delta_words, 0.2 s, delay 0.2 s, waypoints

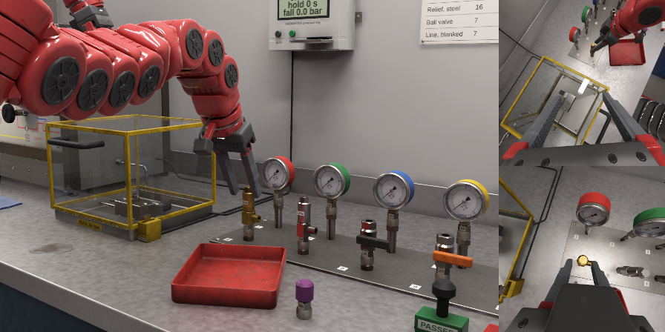R -8 225 954, 24 88 40, 87 -1 -50, 36. L -241 25 1038, 44 90 0, -7 4 -100, 80. Camera 332, 0 19 98, 100 0 0

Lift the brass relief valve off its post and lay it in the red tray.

R right 6 down 22 away 8 tipaway 0 close 3 L right 0
